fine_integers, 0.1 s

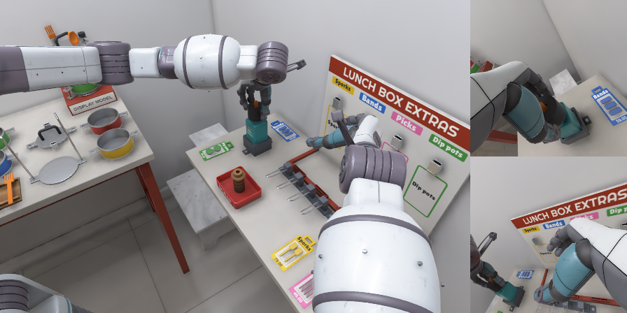R 737 82 1084, -11 81 -57, 99 14 0, 84, tips 21 6 153, 30 110 155, 6 110 155. L 699 416 952, 0 0 -100, 14 -99 0, 61, tips 21 -17 153, 30 -99 155, 6 -99 155. Base. Camera 348 -366 1576, 23 68 -70, 92 -38 -7
73690,8163,108401,-15105,-17283,-7846,8352,2129,616,15309,3015,11036,15482,563,10979,15474,69941,41607,95210,31321,2280,30,6135,2136,-1697,15326,2979,-9859,15475,579,-9886,15493,0,0,0

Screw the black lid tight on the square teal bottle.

73689,8170,108406,-15105,-17284,-7847,8361,2138,583,15308,3012,11055,15481,566,10996,15477,69951,41604,95222,31348,1870,30,5117,2132,-2248,15325,2980,-9417,15473,578,-9340,15493,4,-9,0
